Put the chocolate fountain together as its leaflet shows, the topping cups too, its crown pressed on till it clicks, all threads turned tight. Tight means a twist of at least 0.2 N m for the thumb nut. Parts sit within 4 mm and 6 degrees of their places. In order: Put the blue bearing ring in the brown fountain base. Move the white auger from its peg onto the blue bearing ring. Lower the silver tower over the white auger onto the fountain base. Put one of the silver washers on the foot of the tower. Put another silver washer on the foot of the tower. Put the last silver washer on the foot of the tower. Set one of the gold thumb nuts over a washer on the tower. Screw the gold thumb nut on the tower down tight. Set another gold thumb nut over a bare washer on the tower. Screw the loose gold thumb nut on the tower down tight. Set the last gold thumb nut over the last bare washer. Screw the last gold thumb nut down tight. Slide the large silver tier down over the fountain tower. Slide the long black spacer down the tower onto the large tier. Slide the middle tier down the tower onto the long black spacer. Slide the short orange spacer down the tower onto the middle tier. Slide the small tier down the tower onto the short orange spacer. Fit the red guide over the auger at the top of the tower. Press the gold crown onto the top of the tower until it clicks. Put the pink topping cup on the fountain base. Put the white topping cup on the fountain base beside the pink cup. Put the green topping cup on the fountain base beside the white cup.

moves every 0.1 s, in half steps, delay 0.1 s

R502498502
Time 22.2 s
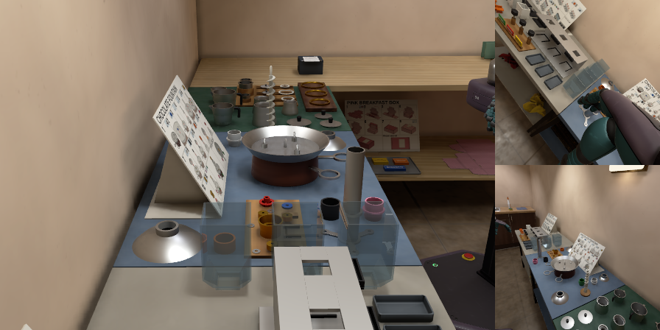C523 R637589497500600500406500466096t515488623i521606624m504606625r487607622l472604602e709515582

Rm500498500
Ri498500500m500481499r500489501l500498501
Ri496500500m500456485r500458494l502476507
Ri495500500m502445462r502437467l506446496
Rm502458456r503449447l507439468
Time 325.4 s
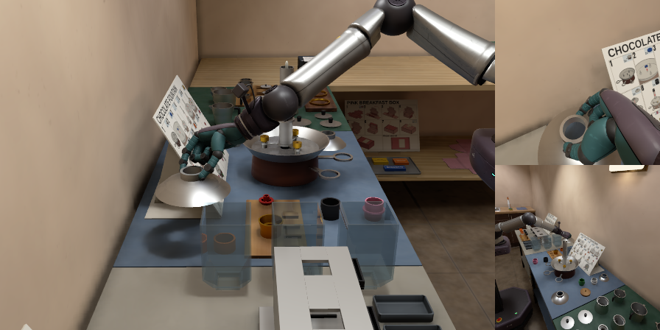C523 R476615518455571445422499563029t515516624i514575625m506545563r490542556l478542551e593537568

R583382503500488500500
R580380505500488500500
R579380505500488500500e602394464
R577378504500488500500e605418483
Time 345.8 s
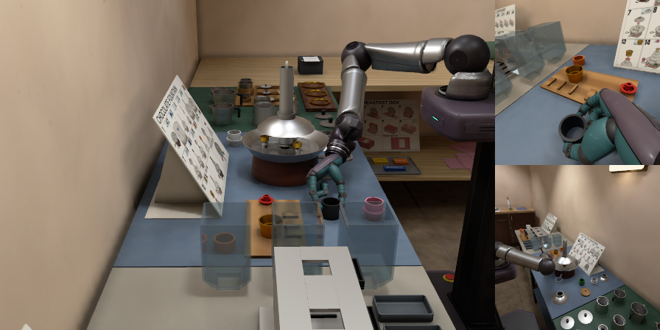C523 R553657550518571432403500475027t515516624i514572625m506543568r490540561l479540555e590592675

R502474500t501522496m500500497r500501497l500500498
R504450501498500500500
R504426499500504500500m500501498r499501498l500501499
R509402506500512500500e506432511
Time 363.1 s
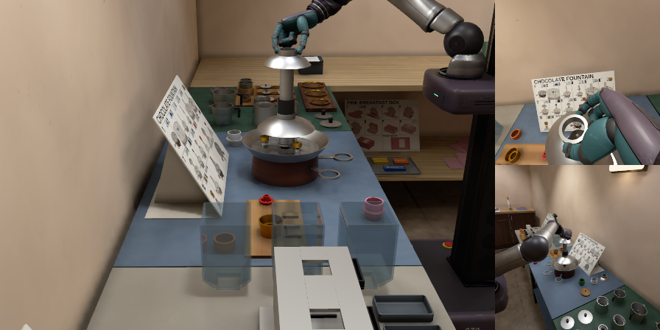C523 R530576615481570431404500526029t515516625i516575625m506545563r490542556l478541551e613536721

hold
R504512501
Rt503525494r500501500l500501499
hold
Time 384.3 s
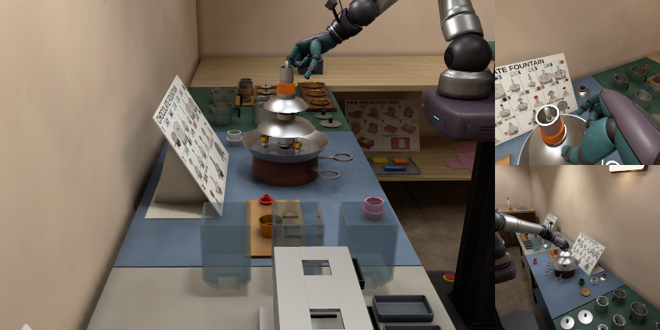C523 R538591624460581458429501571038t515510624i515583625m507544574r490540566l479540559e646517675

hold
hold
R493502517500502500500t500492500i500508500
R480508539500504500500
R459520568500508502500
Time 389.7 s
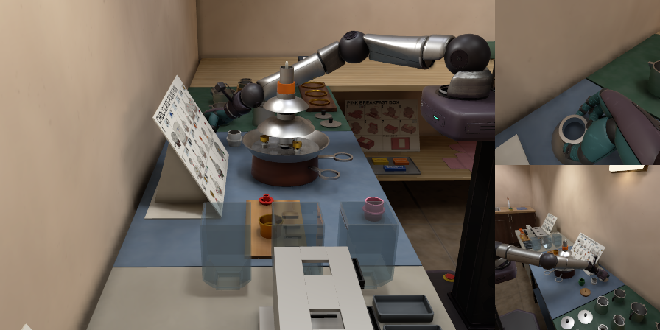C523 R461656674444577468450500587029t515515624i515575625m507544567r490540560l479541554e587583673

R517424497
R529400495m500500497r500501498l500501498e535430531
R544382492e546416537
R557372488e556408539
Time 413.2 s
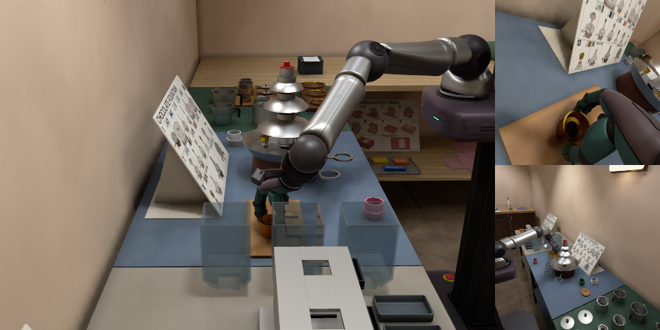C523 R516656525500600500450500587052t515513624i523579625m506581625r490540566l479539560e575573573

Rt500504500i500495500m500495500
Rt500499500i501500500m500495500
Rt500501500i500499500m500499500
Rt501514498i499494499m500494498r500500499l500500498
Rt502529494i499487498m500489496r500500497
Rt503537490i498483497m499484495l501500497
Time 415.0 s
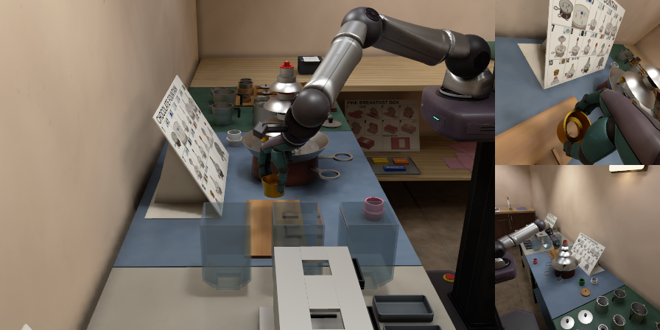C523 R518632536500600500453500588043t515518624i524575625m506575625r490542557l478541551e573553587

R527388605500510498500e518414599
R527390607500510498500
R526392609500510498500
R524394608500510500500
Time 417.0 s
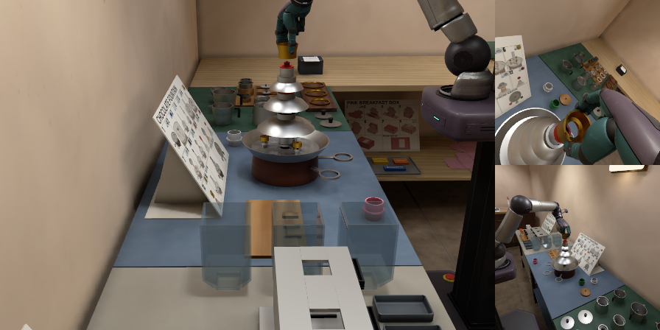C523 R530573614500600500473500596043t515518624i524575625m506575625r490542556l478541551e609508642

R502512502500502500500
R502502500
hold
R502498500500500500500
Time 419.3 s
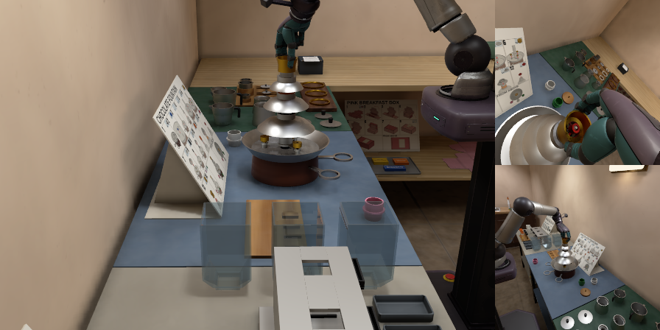C523 R529581614498600500474499597042t514518624i524574625m506575625r490543556l478541551e607510643

R502516502
R502516502
hold
hold
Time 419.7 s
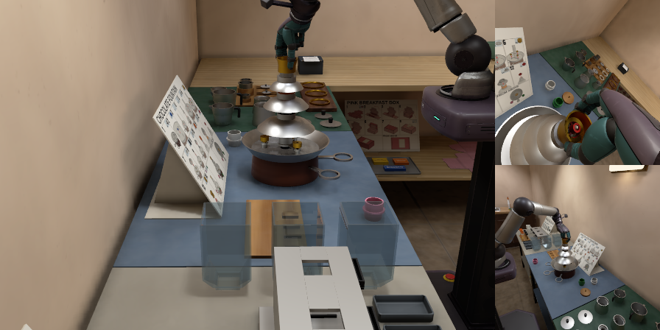C523 R529582614498600500474499597041t514518624i524573625m506574625r490543556l478541551e606510643

hold
R504504503
R504498503
R504494503t505539487
R504492503
hold
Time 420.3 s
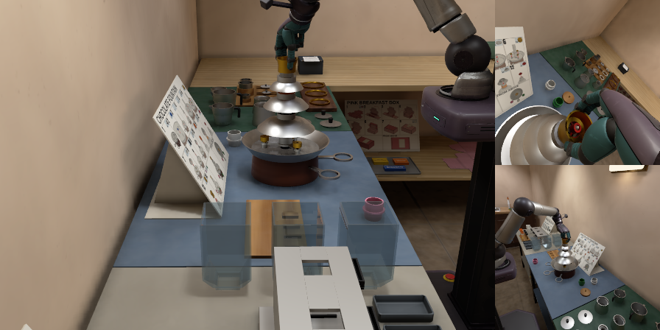C523 R529582614499600500474500597041t514518624i524573625m506574625r490543556l478541551e606510643

hold
Rt504530492i498486497m500486496
Rt501511498i499495499m500495499
Rt500499500i500501500m500501500
Rt500497500i500503500m500503500
Rt500496500i500505500m500505500
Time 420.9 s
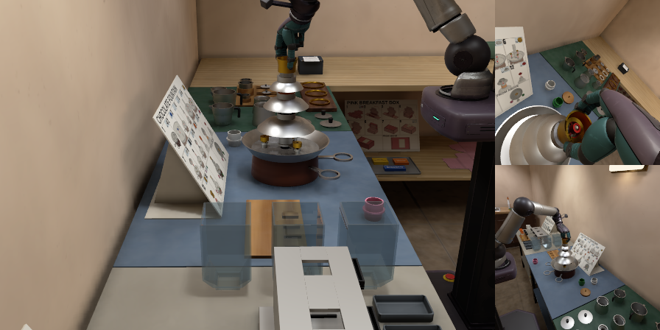C523 R529582614499600500474499597045t515516624i525574625m506576626r490543556l478541551e607510643

Rt500489500i499513500m500513500r500498503l500500503
Ri499510500m500509500r500497504l500499503
Rt500495500i499506500m500504500r500499505l501498506
R502498500t500501500r500499503
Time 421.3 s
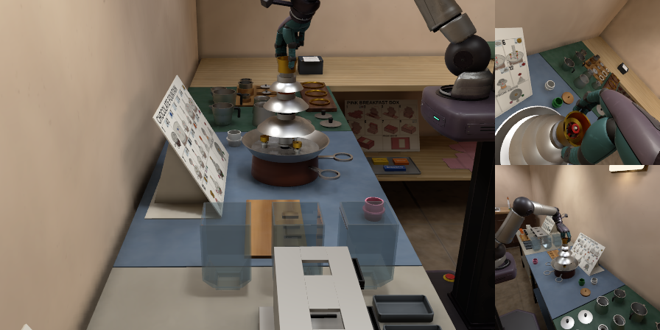C523 R529581615498600500474499597064t515507624i524585626m506586626r490541559l478541553e607510643

R502484500l500500503
R502468500t500502500r500500502l500500502
R502450500r500500502
R502438500
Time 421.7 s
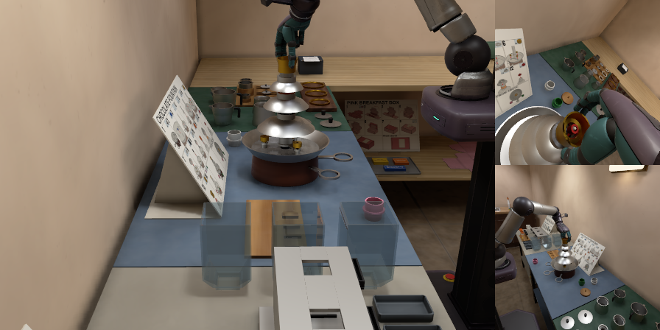C523 R529580614499600500474499597063t515508624i523586626m506585626r490540562l478540558e607509643

R502438500r500500502l501500501
R502444500r500500502
R502462500r500500502
R504478503498500500500
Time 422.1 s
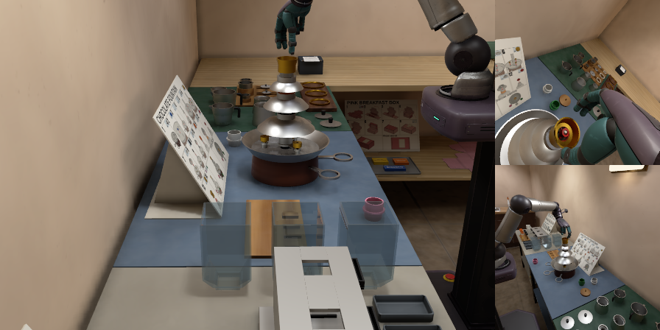C523 R529569614498600500474499597063t515508624i523586626m506585626r490540565l479539559e610507641

hold
hold
R502498500
hold
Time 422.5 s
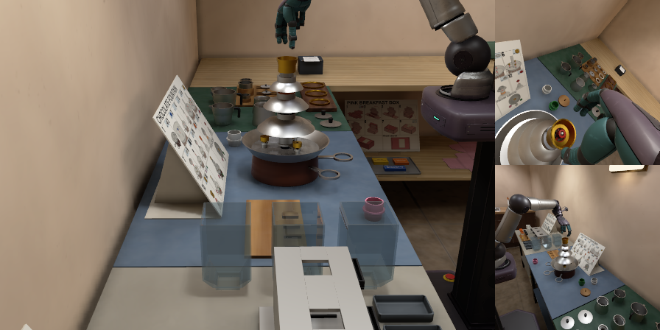C523 R529568614499600499474500597063t515508624i523586626m506585626r490540566l479539559e611507641

hold
R502500500
hold
R502500500
R502500500
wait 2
Ri500501500m500499499
Rt500495501i498506501m499488496
Rt500488500i495513500m498469481
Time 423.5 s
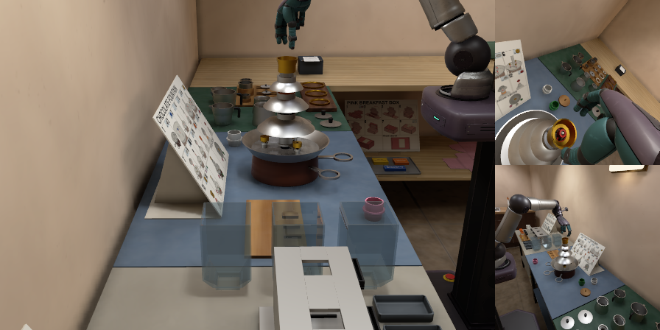C523 R529568614499600499474500597063t515508624i523586626m506584625r490540566l479539559e611507641

Rt500483499i494516498m499463463
Rt501485498i494513497m501473459
Rt500491498
Rm501497488
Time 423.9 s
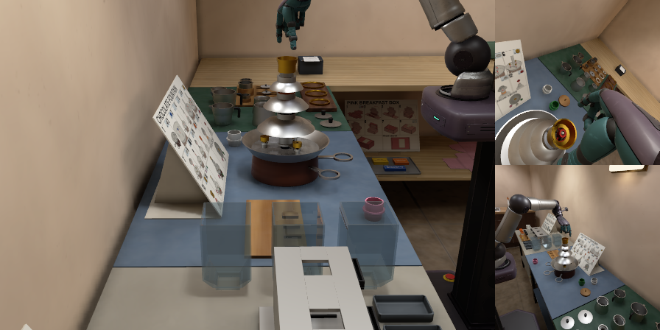C523 R529568614499600499474500597069t515491624i517603624m505546590r490540566l479539559e611507641

Rm500499494
Rm500500495
hold
hold
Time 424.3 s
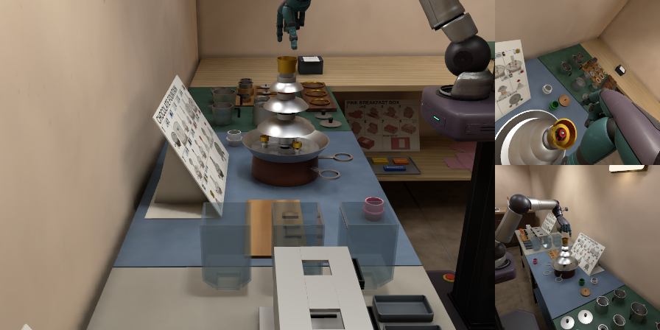C523 R529568614499600499474500597072t515488623i516606623m506544575r490540566l479539559e611507641

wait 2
R514494488500500502500t500517502i499482502
R528490471499500506500
R550496442498500510500t500513501i500488501
R568512419498500512500t501510501i501491501m500500499r500500499
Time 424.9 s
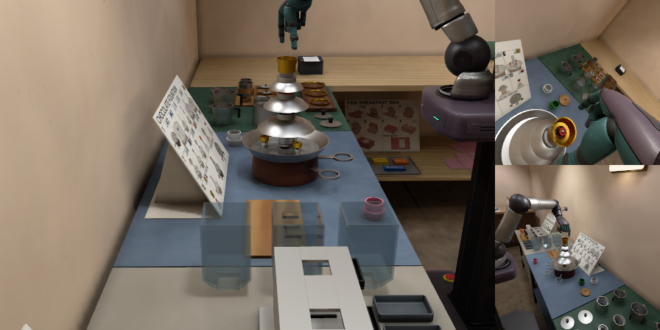C523 R531567612497600499474500597049t515502625i515589625m506544574r490540566l479539559e613505640

R579534405498500512500t500502500i500499500m500499500r500500501
R582552399498500512500t501511500i501488500m500500499r500500499l500500499
R582568401496500511500t500498499i500503499m500500501r500500501l500500501e495494473
R579578403496500511500
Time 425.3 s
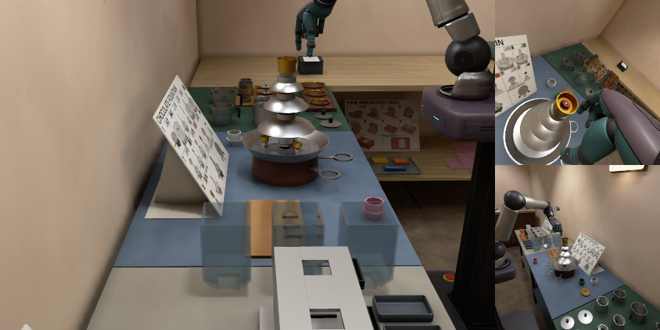C523 R541571599491600498474499597041t515508625i515584626m506543574r490540566l479539559e616502636

R577586407496500509500l500500501
R574590408496500509500
R572594412497500507500
R571598416497500507500
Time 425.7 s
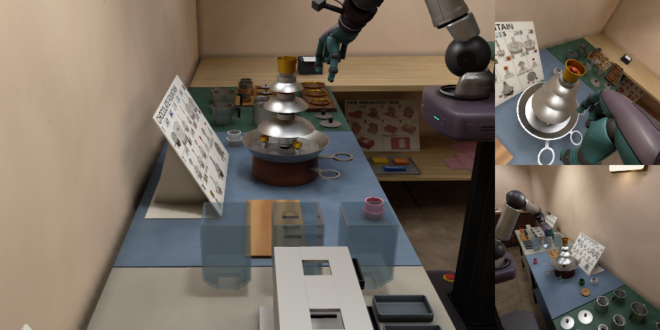C523 R554586582484599496474500597046t515506624i515588625m506544575r490540566l478539560e610504629

R568602417497500507500
R566604419
R564606420499498506500
R563608422499498506500
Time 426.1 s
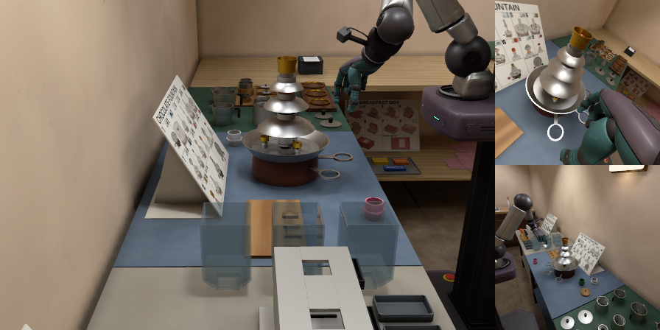C523 R565603568480598495474500597046t515505624i515588625m506544575r490540566l478539560e598510617

R561612426499498508500e427570401
R558614428497500506500
R556618431497500506500
R551618436
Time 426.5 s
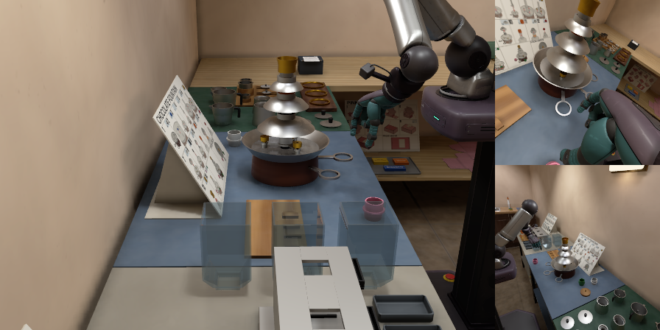C523 R574621556477597494474499597046t515505624i515588625m506544575r490540566l478539560e587522601

R542612449497500504500
R531600463
R520584479
R512566492
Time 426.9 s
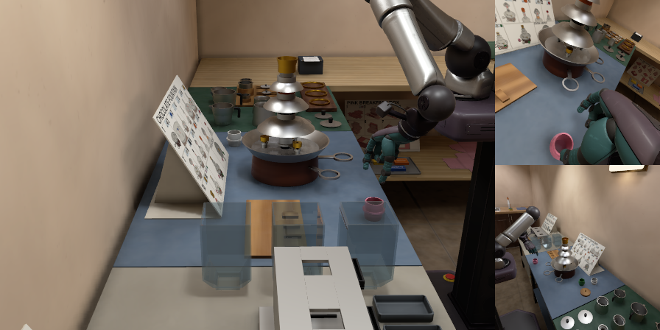C523 R580638548475597494474500597046t515505624i515588625m506544575r490540566l478539560e582534587

R504542499
hold
hold
hold
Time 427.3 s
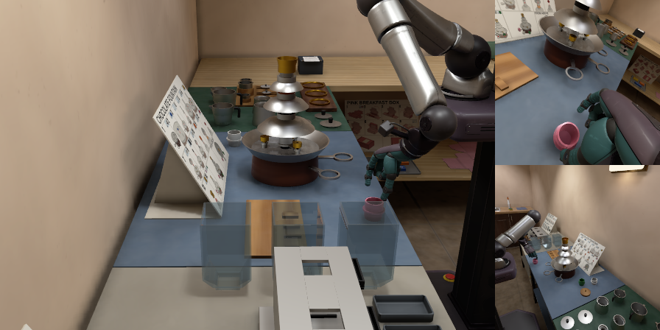C523 R580645547475597493474500597046t515505624i515588625m506544575r490540566l478539560e581537585

hold
R502510500t500506500i500493500
R502520500
R502534500t500506500
R502540500t500504500i500494500
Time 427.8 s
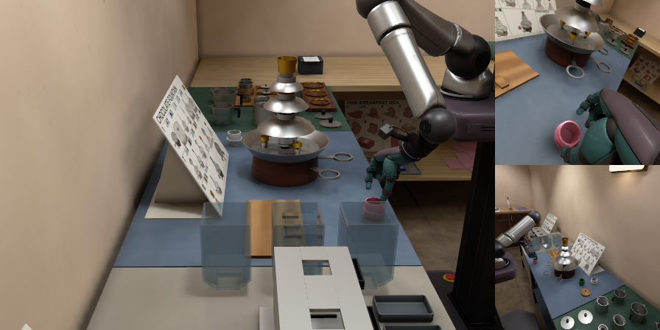C523 R581648547475597493474500597037t515511624i515582625m506544575r490540566l478539560e580539584

R502538502t500503500
R502530502t500503500i500495500
R502518502t500503500i500495500
Rt500504500
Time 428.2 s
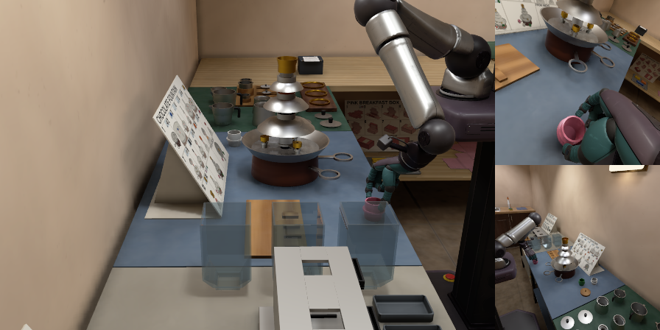C523 R580653547475597493474500597031t515514624i515577625m506544575r490540566l478539560e579542582

Rt500504500i500496500
Rt500504500i500501500
Rt499500500i499500500
Rt500506499i500493499m500500499r500500499l500500499
Rt501513498i501486498m500500497r500500497l501500497
Rt501517497i502483497
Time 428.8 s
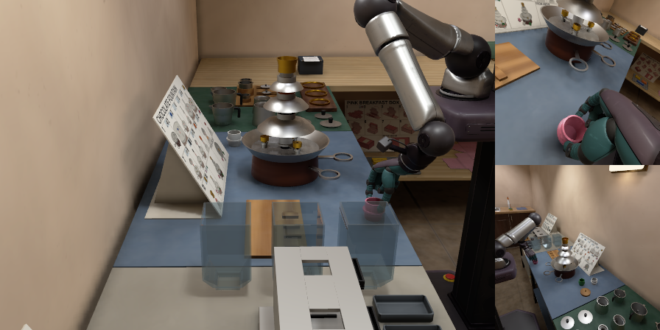C523 R580654547475597493474500597025t515518624i515573625m506544573r490540565l478539559e579543581

Rm500500497r500500497
Rt501518496i502483496m500500497r500500497l501500497
Rm500500497
Rm500500497r500500497
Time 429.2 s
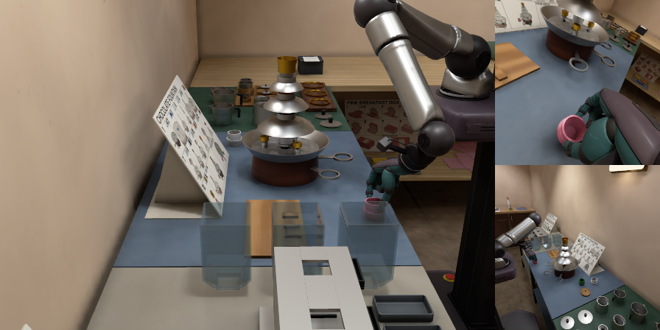C523 R580654547475597493474500597024t515519624i515572625m506544570r490540562l479539556e579543581

R502490502m500500497r500500497l500500498
R504472501e502488509
R501452504500502502500t502517497m500500497r500501497l500500498e506474520
R498436512500504502500
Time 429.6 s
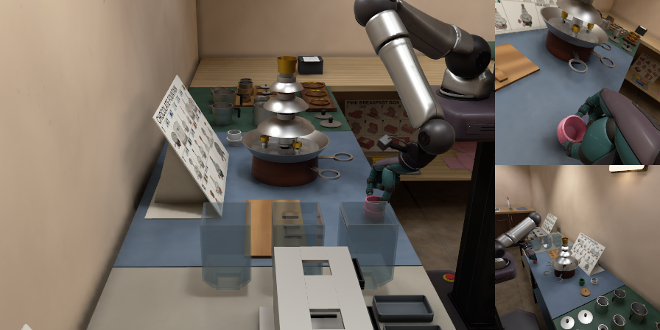C523 R581652547475597493474500597024t515519624i515572625m506544567r490540559l479540553e579543582

R486428530500512502500m500500497l500501498
R472426554500524500500
R457428577500536500500m500501498r500501499l500501499
R445434599500544500500
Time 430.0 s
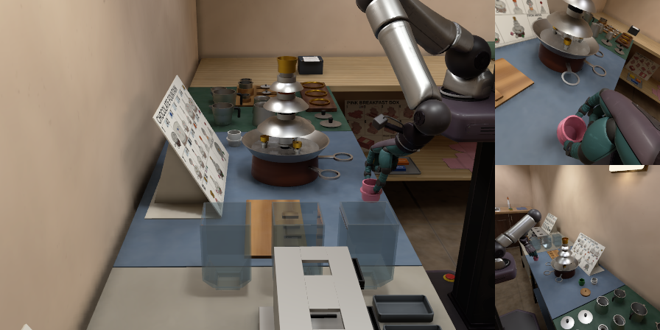C523 R577640553474596496484500599024t515519624i515572625m506544563r490541557l478541551e581533592

R437442610500548500500
R431450617500548500500r499502499l500501500
R432464613500546500500
R436478604500542500500
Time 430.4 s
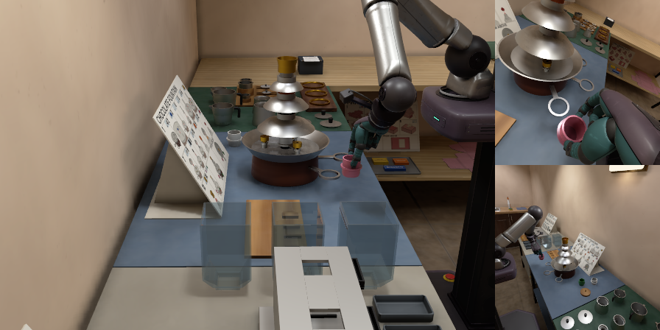C523 R566631571474597502510500599025t515519624i515572625m506545563r490543556l478541551e583525608

R448498584500532500500
R464518560502522500500
R479536537502512500500
R490546519e473534501
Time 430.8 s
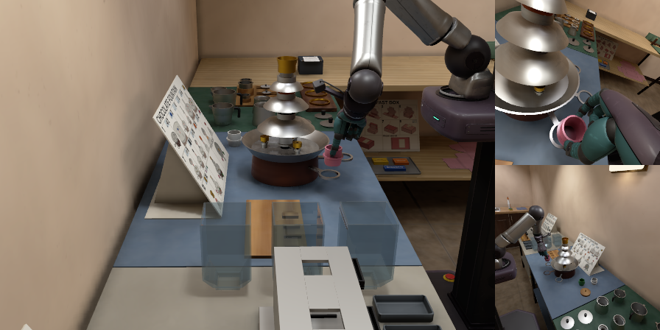C523 R559633582475597507525500597025t515519624i515572625m506545563r490543556l478542551e583526615

R499542508
hold
hold
R502502502
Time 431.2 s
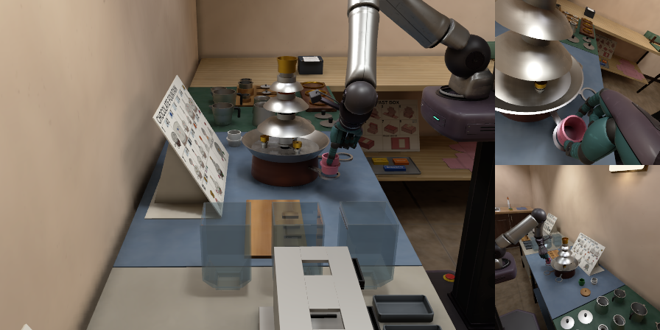C523 R558638583475597507526500597025t515519624i515572625m506545563r490543556l478542551e580530614

hold
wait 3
R502500502502500500500
R502502502
R502504502502500498500
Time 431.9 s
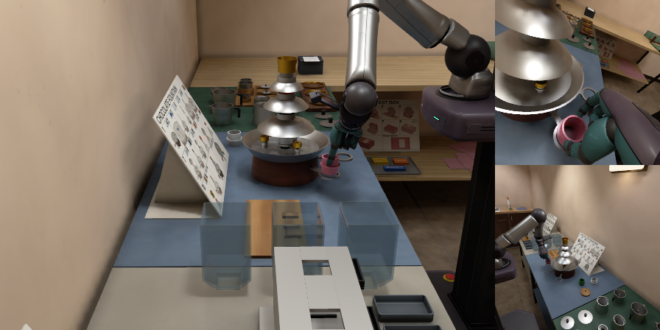C523 R558639583475596508525499597025t515519624i515572625m506545563r490543556l478542551e579530614

R502508502
R502514502
R502522502t500517497
R502528500
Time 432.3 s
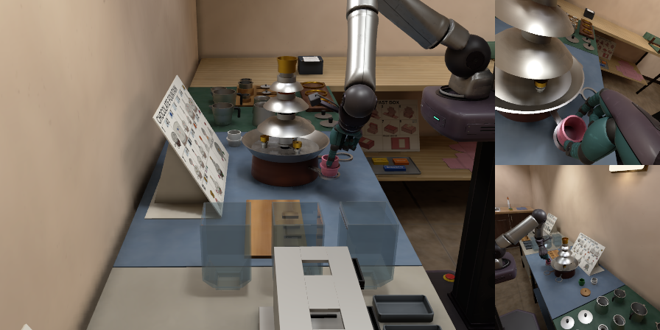C523 R558640583475597508526498597025t515519624i515572625m506545563r490543556l478542551e579531613

R502528500
R502524502
R504516503
hold
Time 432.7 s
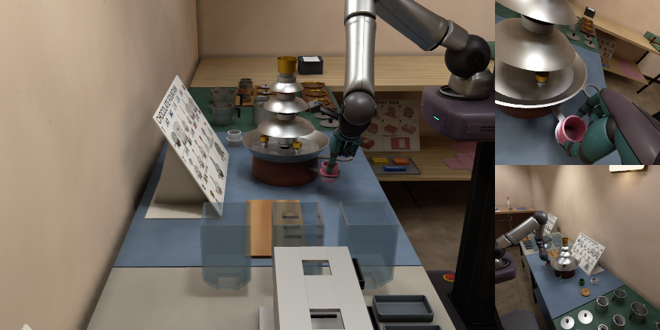C523 R558644583476597508525498597025t514519624i515572625m506545563r490543556l478542551e577534612

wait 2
Rt501513498i502487498
Rt500504499i500496499
Rt500499500i500501500
Rt500497500i500503500
Rt500495500i500505500
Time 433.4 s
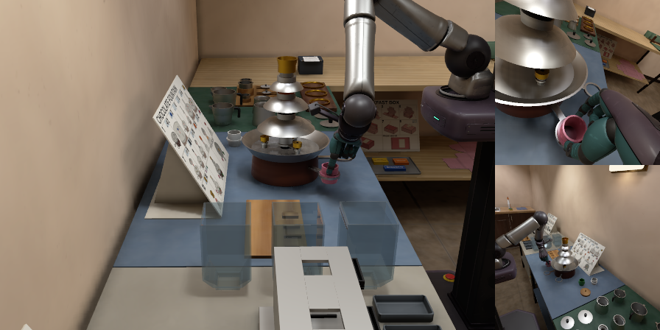C523 R558645583475597508525498597028t515517624i515575625m506545563r490543556l478542551e576535612

Rt500494500i500507500m500499505r500498504l501498502
Rt500496500m500499506r500499503l501498503
Ri500503500m500501507r500498507l501498506
R502496502m500500506r500500504
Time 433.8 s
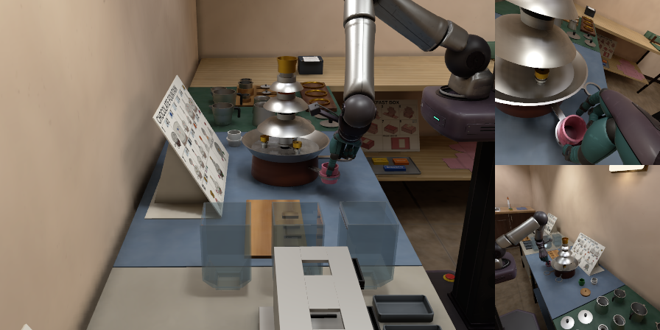C523 R558646583476597508525498597035t514512624i515581625m506544568r490541560l479540554e576535612

R504484501m500500505r500500503
R508470500m500499504r500500502l500500502
R513458498r500500502l500500502
R514456499r500500502
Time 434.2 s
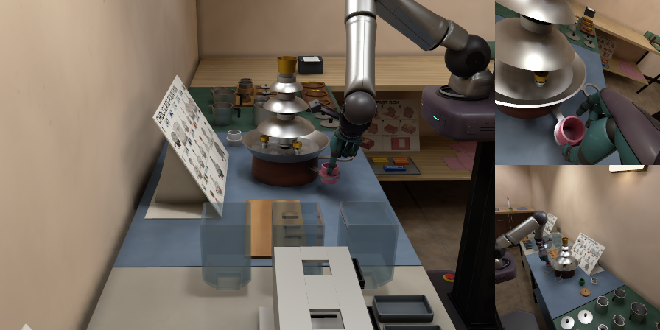C523 R559642583475597508525498597035t514512624i515581625m506543574r490541564l479539558e578532612

R510466500
Rr500499501
hold
Rr500499501
